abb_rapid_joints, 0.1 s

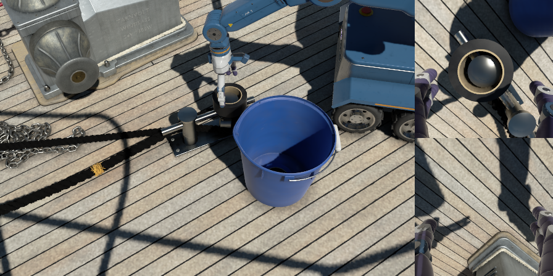R joints 115 0 61 0 -53 -90, 659 -225 265, 0 0 -100, 0 100 0, 126, tips 0 -75 146, 12 74 147, -12 74 147. L joints 104 6 50 -5 -62 -93, 637 294 209, -15 4 -99, 1 100 4, 126, tips 0 73 146, 12 -72 147, -12 -72 147. Torso joints 103. Camera 456 1218 1243, 16 -56 -81, -97 -23 -3
T_ROB_R: MoveAbsJ [114.9,0.0,60.7,0.0,-53.2,-90.1], vmax, fine, tool0;
T_ROB_R: g_MoveTo 126.1;
T_ROB_R: Set_thumb [0.0,-74.9,145.6];
T_ROB_R: Set_index [11.5,73.6,146.7];
T_ROB_R: Set_middle [-11.5,73.6,146.7];
T_ROB_L: MoveAbsJ [104.1,6.2,49.6,-5.3,-61.5,-93.4], vmax, fine, tool0;
T_ROB_L: g_MoveTo 126.1;
T_ROB_L: Set_thumb [0.0,72.7,145.5];
T_ROB_L: Set_index [11.5,-71.6,147.1];
T_ROB_L: Set_middle [-11.5,-71.8,146.7];
Set_torso [102.8];

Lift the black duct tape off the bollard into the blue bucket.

T_ROB_L: MoveAbsJ [103.3,6.1,49.4,-5.4,-60.8,-93.2], vmax, fine, tool0;
T_ROB_L: Set_thumb [0.0,72.6,145.3];
T_ROB_L: Set_index [11.5,-71.3,147.2];
T_ROB_L: Set_middle [-11.5,-72.4,146.7];
